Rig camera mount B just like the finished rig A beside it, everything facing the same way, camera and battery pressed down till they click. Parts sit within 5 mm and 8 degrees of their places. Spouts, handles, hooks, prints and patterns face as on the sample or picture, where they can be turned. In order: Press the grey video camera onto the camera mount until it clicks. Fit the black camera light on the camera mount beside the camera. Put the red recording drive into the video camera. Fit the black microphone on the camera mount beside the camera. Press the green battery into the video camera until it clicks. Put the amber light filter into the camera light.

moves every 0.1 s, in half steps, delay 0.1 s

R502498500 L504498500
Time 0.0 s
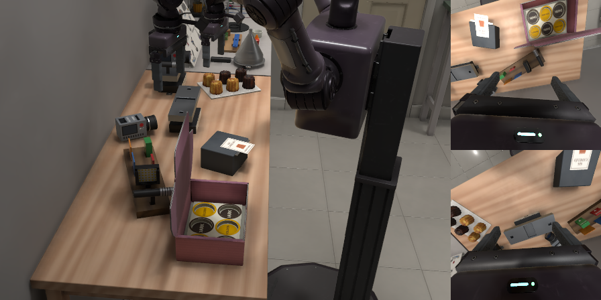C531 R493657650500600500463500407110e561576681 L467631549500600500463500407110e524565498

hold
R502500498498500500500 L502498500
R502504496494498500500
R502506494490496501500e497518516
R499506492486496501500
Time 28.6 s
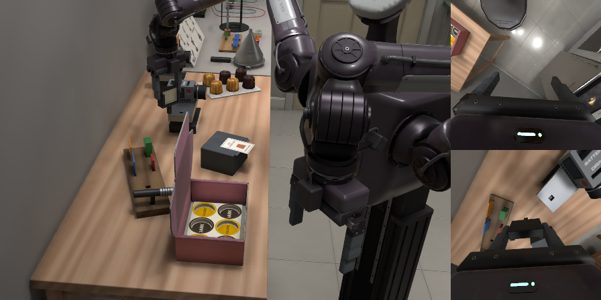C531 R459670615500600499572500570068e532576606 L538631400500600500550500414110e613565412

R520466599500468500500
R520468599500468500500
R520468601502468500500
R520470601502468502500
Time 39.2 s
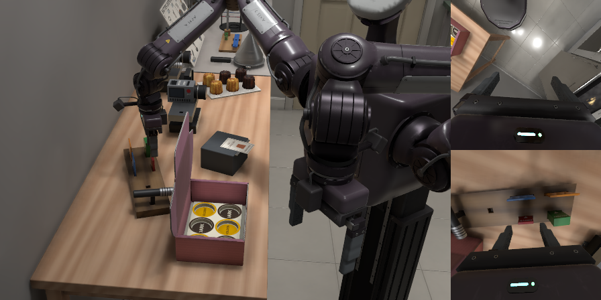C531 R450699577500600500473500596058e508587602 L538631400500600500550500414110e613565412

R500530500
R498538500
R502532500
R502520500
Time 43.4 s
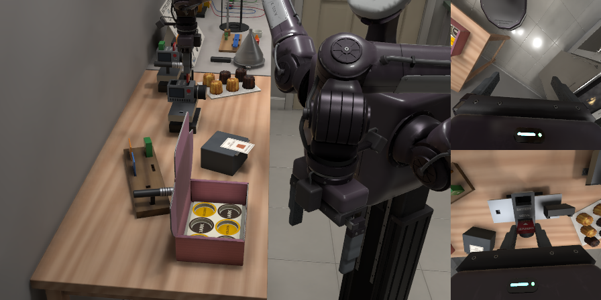C531 R471670657501600499508500600037e529578607 L538631400500600500550500414110e613565412

hold
hold
R502500498500502502500
R502504498500502504500
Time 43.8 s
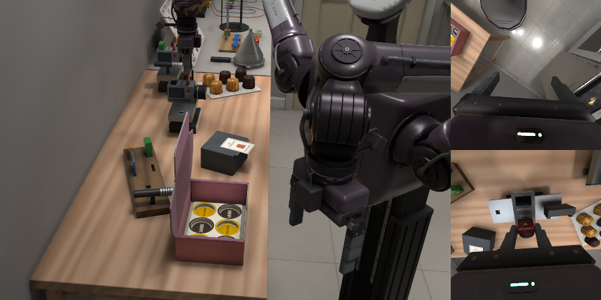C531 R471670657501600500508500600037e529579607 L538631400500600500550500414110e613565412

R504506498
R504508498500500502500
R502508498
R502508498
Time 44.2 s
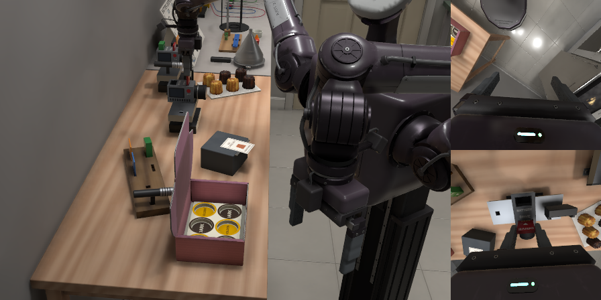C531 R471672657499600500508500600037e531579609 L538631400500600500550500414110e613565412

R502510498
R502514500
R502516500
R502518498
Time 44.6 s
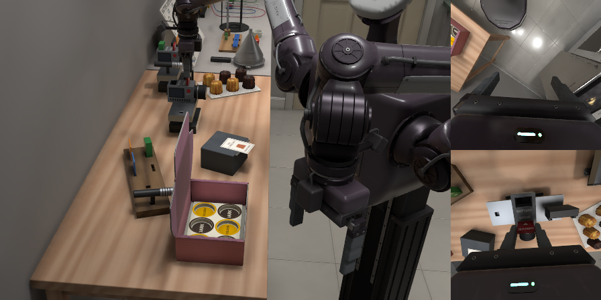C531 R471673657499600500509500600037e531580609 L538631399500600500550500414110e613565412

R502518498
R502520500
R502520500
R502520498
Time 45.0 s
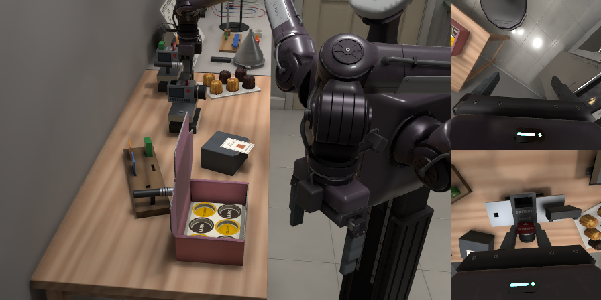C531 R471675657499600500509500600037e531581610 L538631399500600500550500414110e613565412

R502520498
R502520500
R502520500
R502518498
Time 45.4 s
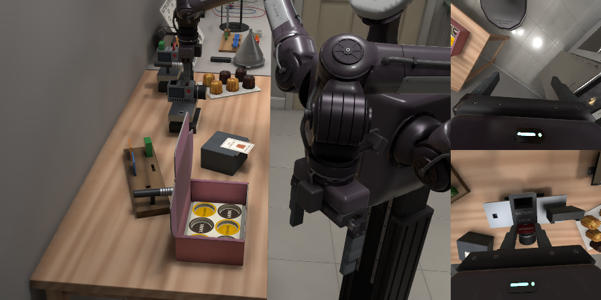C531 R471678657499600500509500600037e530582611 L538631399500600500550500414110e613565412

R502512498
R502504500
hold
hold
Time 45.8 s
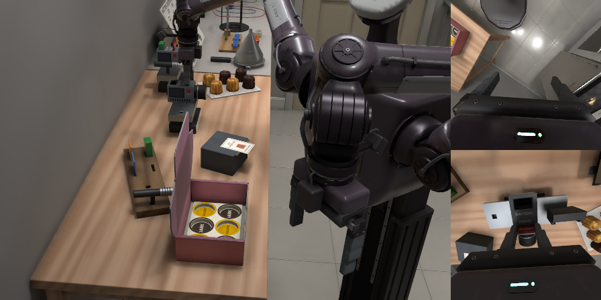C531 R471679656499600500509500600037e530582611 L538631399500600500550500414110e613565412

R502500500
hold
hold
hold
R502498500
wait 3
R502498500500500500517
hold
hold
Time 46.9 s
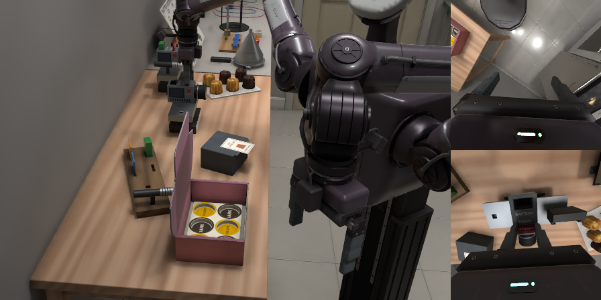C531 R471679657499600500509500600037e530582611 L538631400500600500550500414110e613565412

hold
hold
hold
hold
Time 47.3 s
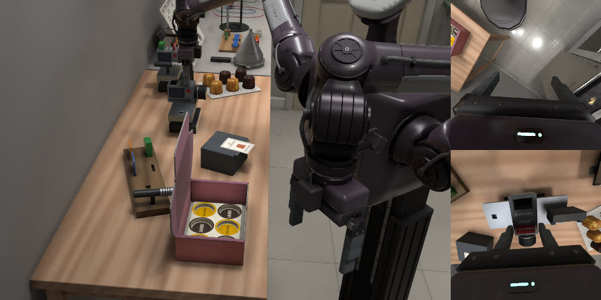C531 R471679657499600500509500600054e530582611 L538631400500600500550500414110e613565412

hold
R504488498
R504476496
R501456484
R499444466500498500500
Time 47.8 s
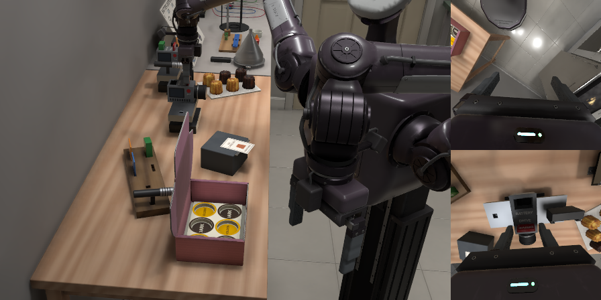C531 R471677656499600500509500600054e530581610 L538631400500600500550500414110e613565412

R495460436500496500500
R491486410500494500500
R488506401500492500500
R488516399500492500500
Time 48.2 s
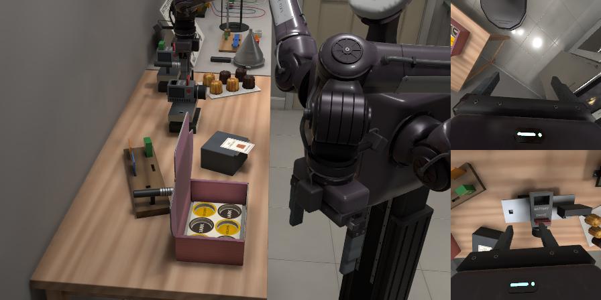C531 R469669643499600500506500600054e535575606 L538631399500600500550500414110e613565412

R486520399498492500500e513516517
R486518401498490500500e506524522
R488518401500490500500
R488518399500492500500
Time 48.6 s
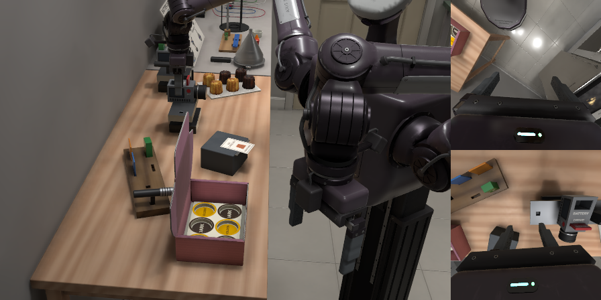C531 R466673621499600500499500600054e538577608 L538631400500600500550500414110e613565412

R488518397498492500500
R488520399498490500500
R488520399500490500500
R488518401500490500500
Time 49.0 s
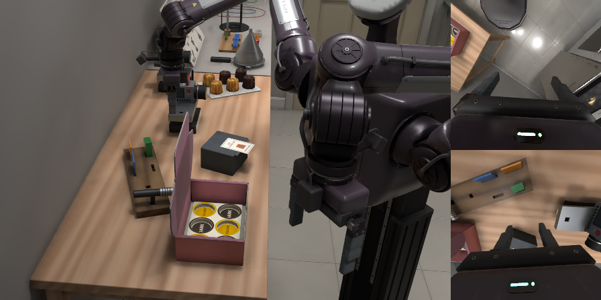C531 R463678598499600500492500600054e533580609 L538631399500600500550500414110e613565412

R488518401500492500500
R488518399498492500500
R488518399498490500500
R488518399500490500500
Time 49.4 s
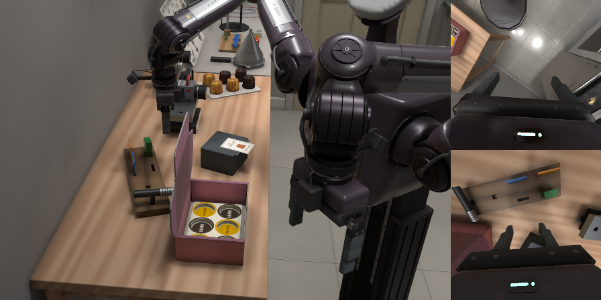C531 R460682576500600500485500599054e522584609 L538631400500600500550500414110e613565412

R488520399500492500500
R486518399498492502500
R486518399498490502500
R488520403498490500500
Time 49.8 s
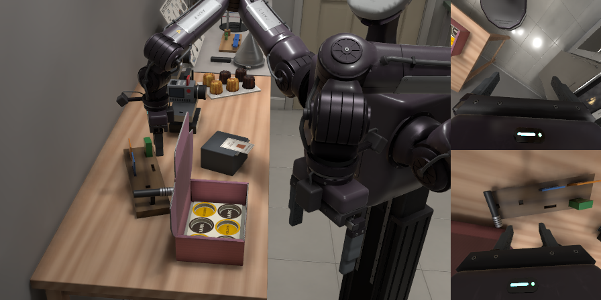C531 R457686557500600500479500598054e507588602 L538631400500600500550500414110e613565412

R491528412
R492534428498496500500
R495530458
R499522486
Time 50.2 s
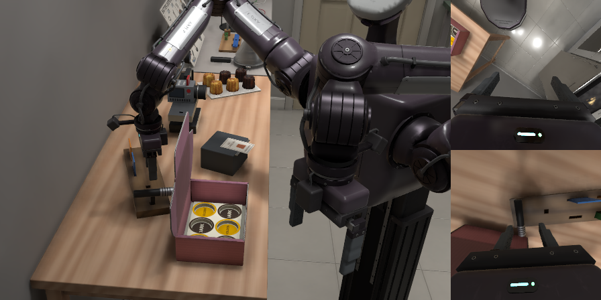C531 R454693535500600500474500596054e495587587 L538631399500600500550500414110e613565412

R500512500
R502506502
hold
hold
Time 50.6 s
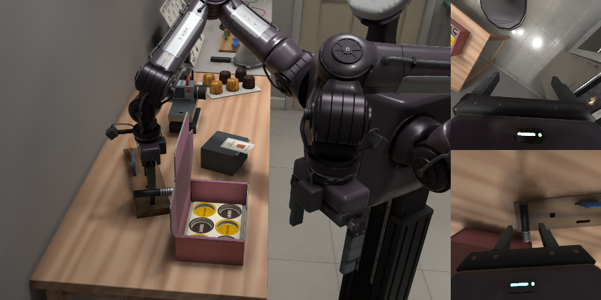C531 R454697533500600499473501596054e493588585 L538631400500600500550500414110e613565412

hold
hold
R504504500500500502486
R504512500
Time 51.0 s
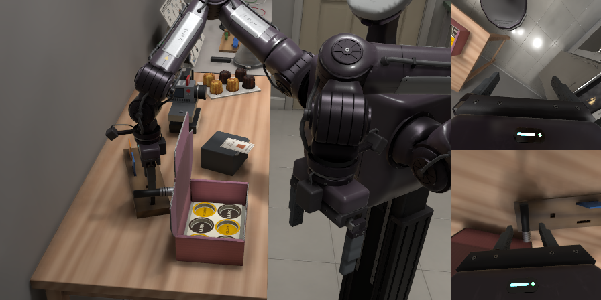C531 R454697533500600499473501596054e493588585 L538631399500600500550500414110e613565412

R506522500502502500500
R508530499
R506536500
R504536500
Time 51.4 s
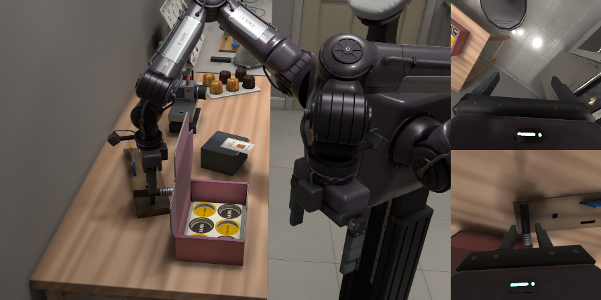C531 R455702533500600500474500597040e491589583 L538631399500600500550500414110e613565412

R504526500
R502516502
R502506502
hold
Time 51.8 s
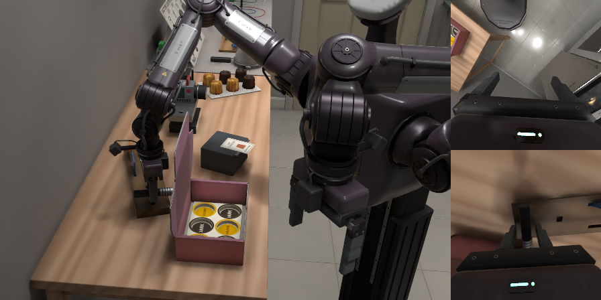C531 R455708532500600500474500597040e488592582 L538631399500600500550500414110e613565412

hold
R502498500500500500472
hold
hold
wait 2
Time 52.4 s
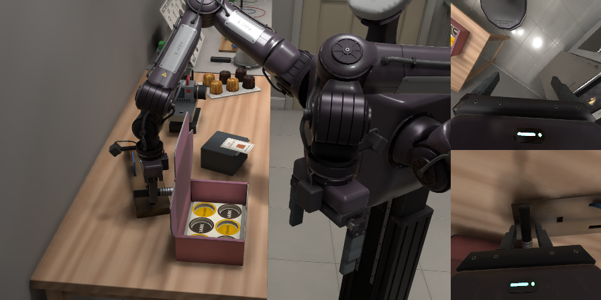C531 R455709532500600500474500597034e488592582 L538631399500600500550500414110e613565412

hold
hold
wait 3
R502486502
R502472504
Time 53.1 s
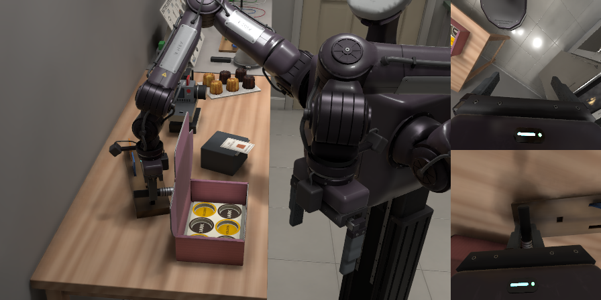C531 R455709532500600500474500597020e488592582 L538631399500600500550500414110e613565412

R505454514500502500500
R507442534
R509448564500504500500
R513464589500508500500
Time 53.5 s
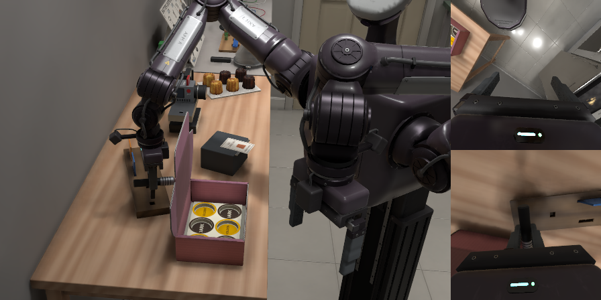C531 R455700536500600500475500597020e493589587 L538631399500600500550500414110e613565412

R514476601500510498500
R516480603500510498500e557508560
R516480601502510498500
R516478599502510498500
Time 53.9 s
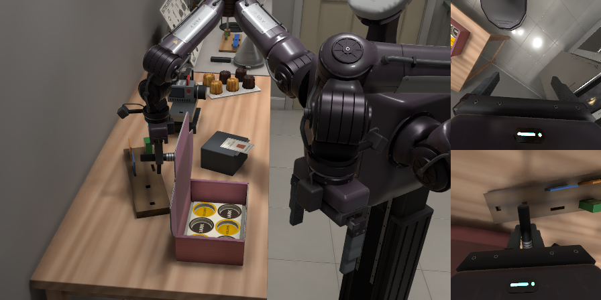C531 R458694557501600499482501598020e506591604 L538631400500600500550500414110e613565412

R516478601500512498500
R516478601500512498500
R516478601502510498500
R516480601502510498500
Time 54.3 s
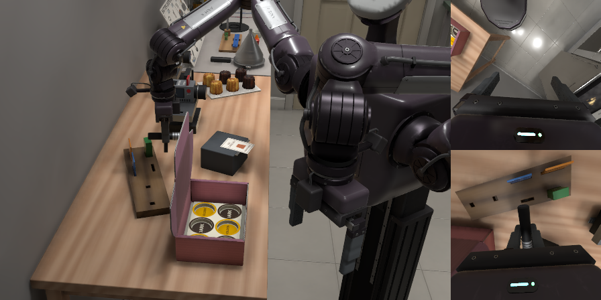C531 R460689579502600498490502599020e520587610 L538631400500600500550500414110e613565412

R514480599500510498500
R514478599500510498500
R516478599500512500500
R516478599502512500500
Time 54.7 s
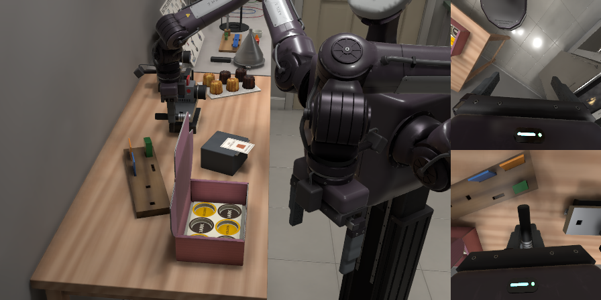C531 R463685601504600498498502600020e529582610 L538631400500600500550500414110e613565412

R516478599502510498500
R516482597500508498500
R513492589500508500500
R512506575
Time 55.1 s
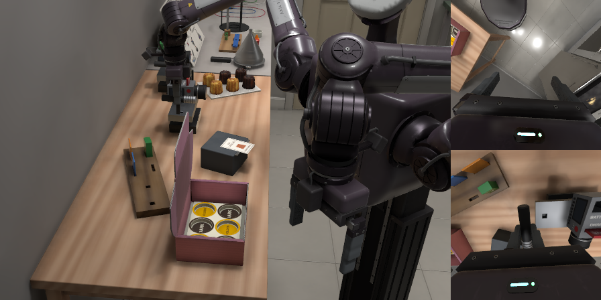C531 R466681623504600497506502600020e532580610 L538631400500600500550500414110e613565412

R509516543502502500500
R505516516
R502512500
R502506498
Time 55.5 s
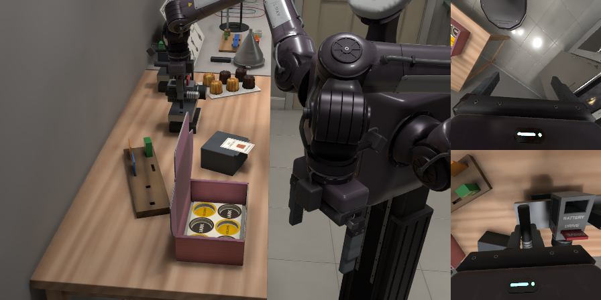C531 R467684634504600498508502600020e530582610 L538631400500600500550500414110e613565412

hold
hold
R504498500
hold
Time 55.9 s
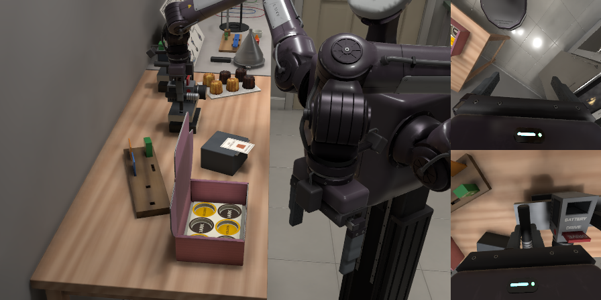C531 R467685634504600498508502600020e530582611 L538631400500600500550500414110e613565412

hold
R502502498500500498500
R500506496
R500508496
R502510498
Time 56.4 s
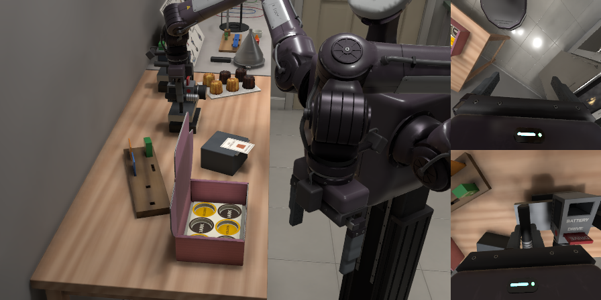C531 R466686634505600498508502600020e529583611 L538631400500600500550500414110e613565412

R504510500
R504508500
R504508500
R504510498
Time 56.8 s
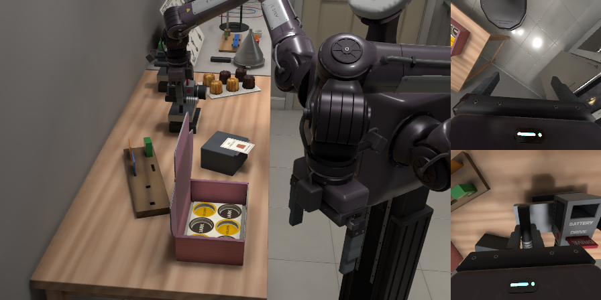C531 R466688634505600498508502600020e528584611 L538631400500600500550500414110e613565412

R504510498
R504508500
R504508500
hold
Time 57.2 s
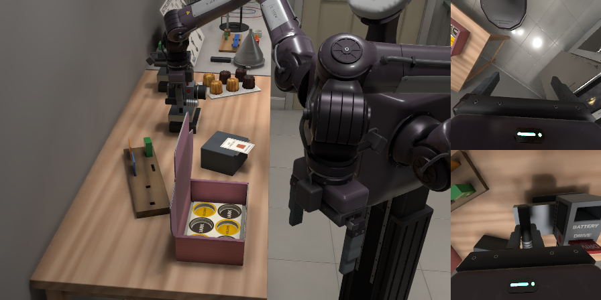C531 R466691634505600498508502600020e528585612 L538631400500600500550500414110e613565412

R504500500
hold
hold
hold
R504500500500500500521
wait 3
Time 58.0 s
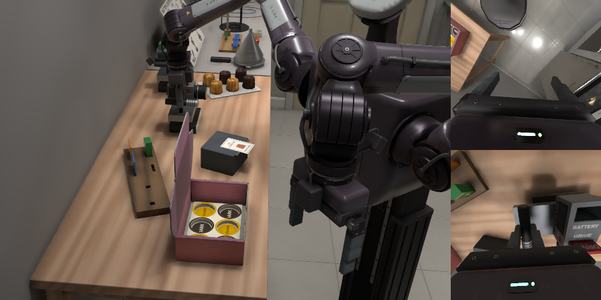C531 R466691634505600498508502600020e528585612 L538631400500600500550500414110e613565412

hold
hold
hold
hold
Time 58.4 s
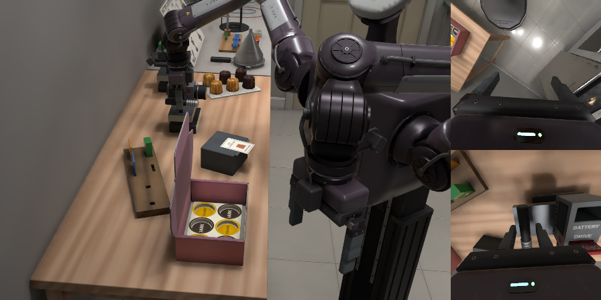C531 R467691634505600498508502600041e528585612 L538631400500600500550500414110e613565412

hold
hold
hold
hold
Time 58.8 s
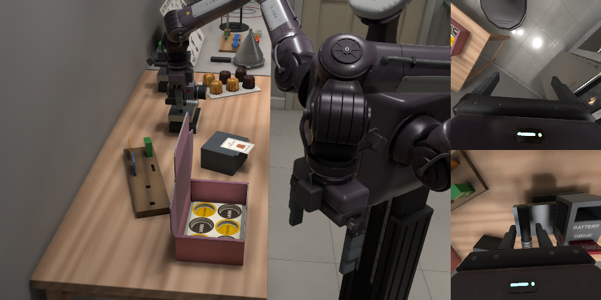C531 R467691634505600498508502600041e528585612 L538631400500600500550500414110e613565412

hold
R502484498
R502468498500502500500
R497446488500510500500
R488432475500520500500
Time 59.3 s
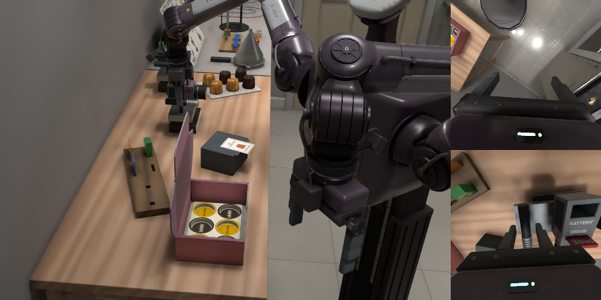C531 R466687633506600498510502600041e528584611 L538631400500600500550500414110e613565412

R477452456502538502500
R465482437504554502500
R458504429504560500500
R458514429502560502500
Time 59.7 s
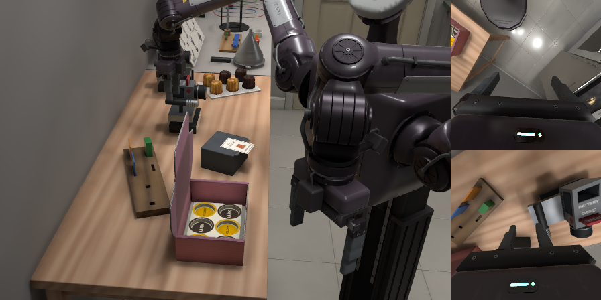C531 R460678622504600498541500591041e529582610 L538631399500600500550500414110e613565412

R460520429502562502500
R460518429502562502500
R462522429502562502500e456532499
R465530433502560502500e453526492
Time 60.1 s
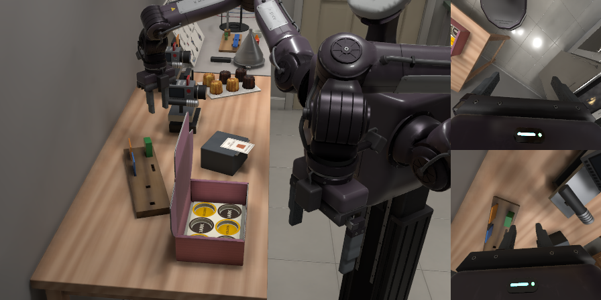C531 R451682609502600499574499567041e522590613 L538631400500600500550500414110e613565412

R469542442502556502500
R477550456500548502500
R488542475500528502500
R497526492500510502500
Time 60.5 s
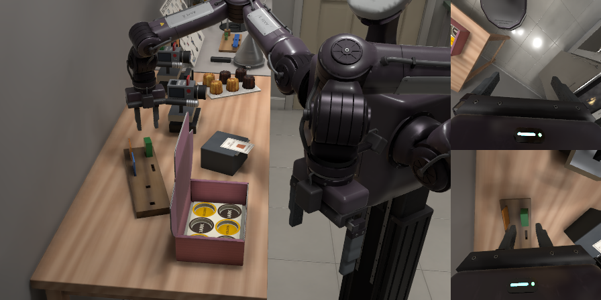C531 R444693595501600499596499529041e513598612 L538631399500600500550500414110e613565412

R502512498
R504506500
R504502500
hold
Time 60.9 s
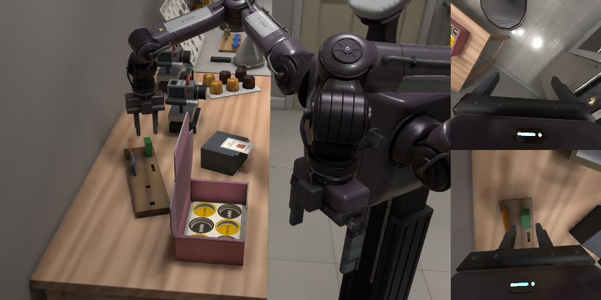C531 R443696595500600499596500527041e511601613 L538631400500600500550500414110e613565412

hold
hold
R504506502
R504516506500498502500
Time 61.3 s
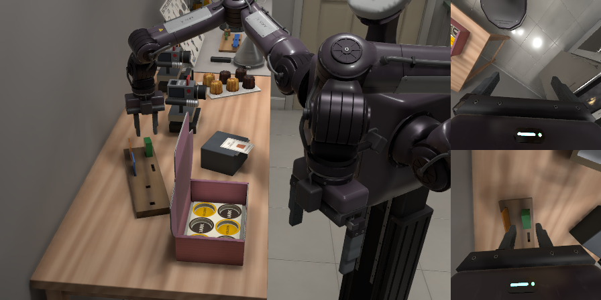C531 R443696595500600499596500527041e511601613 L538631400500600500550500414110e613565412

R504532506
R504540504500498500500
R504536502
R502522500
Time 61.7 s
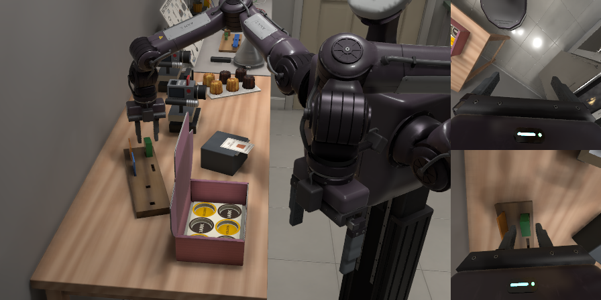C531 R444704596500600499596500529041e510605613 L538631400500600500550500414110e613565412

R504508500
R504500500
hold
R504498500
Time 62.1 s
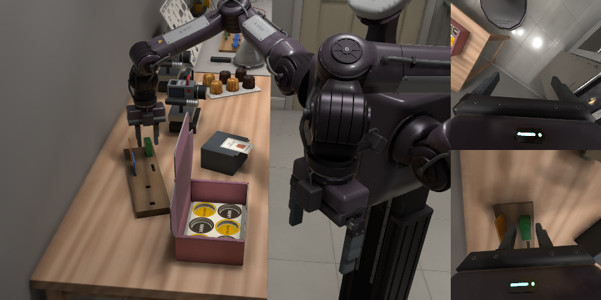C531 R443706596500600499596500529041e510606614 L538631400500600500550500414110e613565412

R504498500500500500468
hold
hold
hold
hold
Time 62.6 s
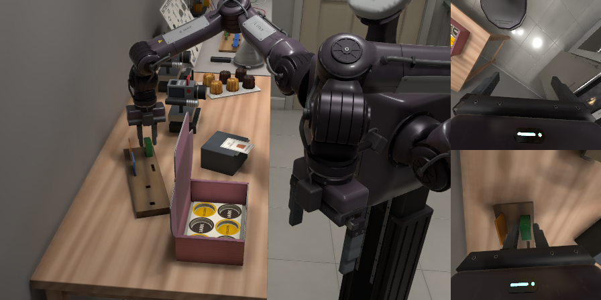C531 R443706596500600499596500529030e510606613 L538631400500600500550500414110e613565412

hold
hold
hold
R504486500
R504472500
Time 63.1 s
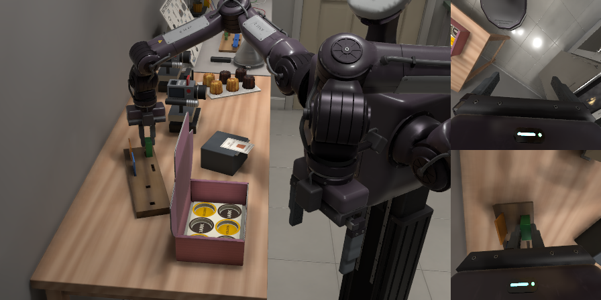C531 R443706596500600499596500529019e510606614 L538631400500600500550500414110e613565412

R504446502
R504424504500502502500
R509410513500508500500e521448490
R512404527500512500500e525434482
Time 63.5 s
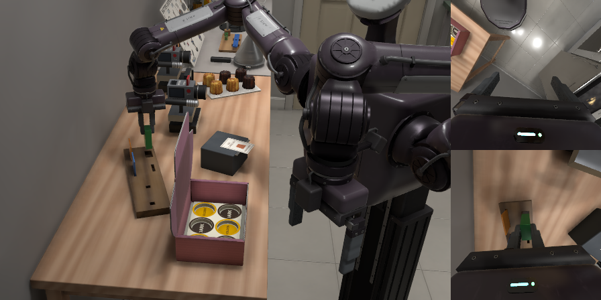C531 R444693597500600500596501527019e512601613 L538631400500600500550500414110e613565412

R516410545502514500500e529438482
R519420561502514500500e529446482
R522434575500514500500e527450480
R524446582500514500500
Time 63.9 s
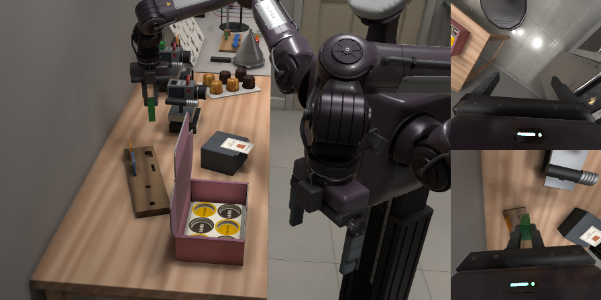C531 R447675608500600500599500517019e519587610 L538631400500600500550500414110e613565412

R525458588500516500500
R525466592500516500500
R527474594502514500500
R528476596502514500500
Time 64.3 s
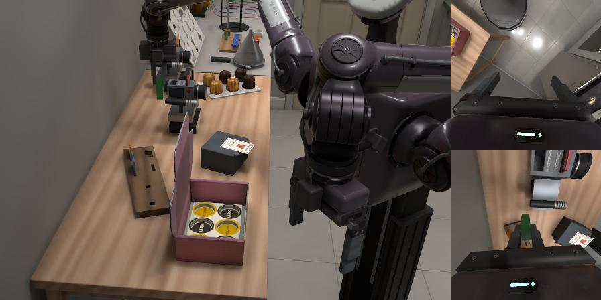C531 R451667628500600500600500505019e524582608 L538631400500600500550500414110e613565412

R528478596502514500500
R527480594500514500500
R525492586500512500500
R522506573502508502500
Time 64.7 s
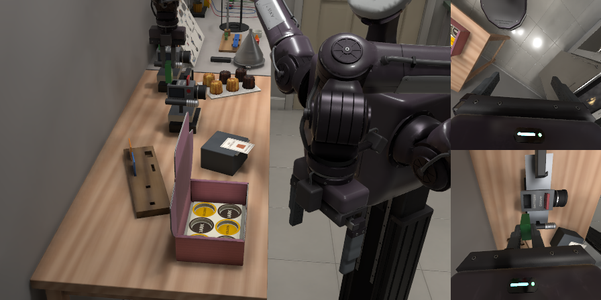C531 R457662649500600500600500495019e522582607 L538631400500600500550500414110e613565412

R513516541
R507516513
R504510500
R504504498
